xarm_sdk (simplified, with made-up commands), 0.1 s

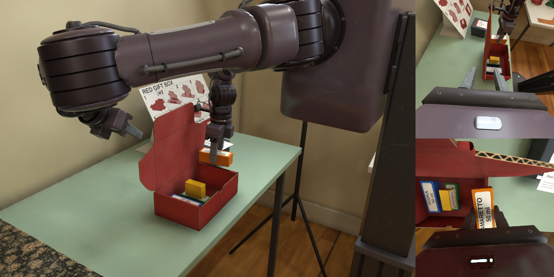R 440 -131 119, 8 2 -100, 21 -98 0, 39. L 499 175 281, 4 -77 -64, -99 -10 6, 40. Base. Camera -161 763 632, 53 -75 -39, -81 -58 1
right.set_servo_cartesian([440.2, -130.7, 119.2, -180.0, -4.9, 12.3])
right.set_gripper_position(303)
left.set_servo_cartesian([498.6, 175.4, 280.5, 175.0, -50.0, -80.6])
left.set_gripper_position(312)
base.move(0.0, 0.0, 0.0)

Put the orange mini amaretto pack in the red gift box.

right.set_servo_cartesian([440.3, -92.8, 118.6, -179.7, -5.2, 7.3])
right.set_gripper_position(258)
left.set_servo_cartesian([498.6, 175.8, 280.2, 175.0, -50.0, -80.6])
base.move(0.0, 0.1, 0.0)
